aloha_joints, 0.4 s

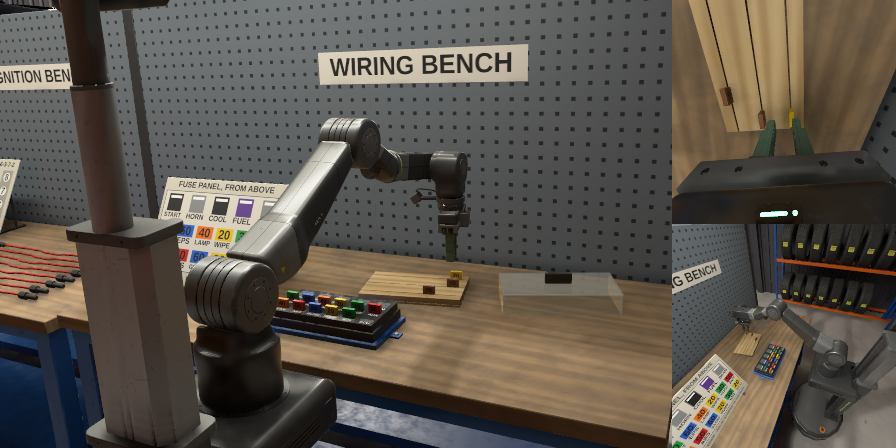R joints 5 71 29 0 80 75, 790 -123 89, 0 0 -100, 98 19 0, 23. Torso joints 541. Base. Camera -799 -688 659, 84 47 -27, 47 -88 -6
[0.079, 1.240, 0.511, 0.001, 1.392, 1.303, 0.21, 0.541, 0.000, 0.000, 0.000]

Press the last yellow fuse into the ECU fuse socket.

[0.084, 1.312, 0.419, 0.001, 1.404, 1.291, 0.21, 0.542, 0.000, 0.000, 0.000]
